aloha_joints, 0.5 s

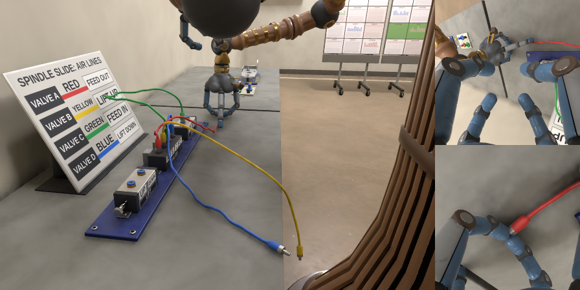R joints 81 52 -108 94 50 -78 16, 559 -449 5, 0 1 -100, 99 13 0, 0, tips 0 -10 162, 130 0 169, 0 10 162, -128 0 170. L joints 27 55 -80 110 73 -72 17, 553 -185 330, -7 -64 -77, -55 66 -51, 60, tips 0 40 179, 40 0 179, 0 -39 179, -40 0 179. Torso joints 554. Base. Camera 359 855 414, 15 -91 -38, -99 -16 0
[0.466, 0.960, -1.395, 1.925, 1.270, -1.252, 0.299, 0.30, 0.000, 0.040, 0.179, 0.040, 0.000, 0.179, 0.000, -0.039, 0.179, -0.040, 0.000, 0.179, 1.412, 0.910, -1.877, 1.635, 0.878, -1.365, 0.274, 0.00, 0.000, -0.010, 0.162, 0.130, 0.000, 0.169, 0.000, 0.010, 0.162, -0.128, 0.000, 0.170, 0.554, 0.000, 0.000, 0.000]

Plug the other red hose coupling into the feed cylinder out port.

[0.467, 0.960, -1.396, 1.926, 1.269, -1.252, 0.299, 0.31, 0.000, 0.040, 0.179, 0.040, 0.000, 0.179, 0.000, -0.040, 0.179, -0.040, 0.000, 0.179, 1.418, 0.947, -1.865, 1.700, 0.903, -1.406, 0.306, 0.00, 0.000, 0.002, 0.154, 0.118, 0.000, 0.176, 0.000, -0.007, 0.148, -0.118, 0.000, 0.176, 0.555, 0.000, 0.000, 0.000]
